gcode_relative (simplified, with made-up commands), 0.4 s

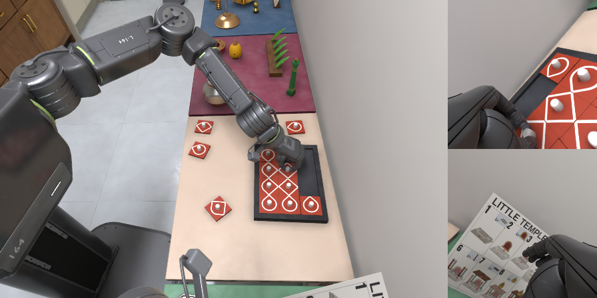R 556 -121 277, 0 0 -100, 100 0 0, 81, tips 13 -10 103, 18 89 104, 3 90 105, -11 90 102, -24 88 86. L 568 320 33, 1 2 -100, -100 -2 -1, 3, tips 13 -28 104, 14 -48 106, 6 -38 52, -8 -36 47, -18 -35 43. Base. Camera 531 -122 703, -19 57 -80, 97 22 -7

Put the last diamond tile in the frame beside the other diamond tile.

T2 G91 G1 X-0.5 Y0.3 Z1.0 A0.0 B0.0 C0.0 S5.3
T2 M100 (thumb) -1.8 10.2 2.9
T2 M100 (index) -1.6 -11.8 2.8
T2 M100 (ring) 1.2 0.2 0.3
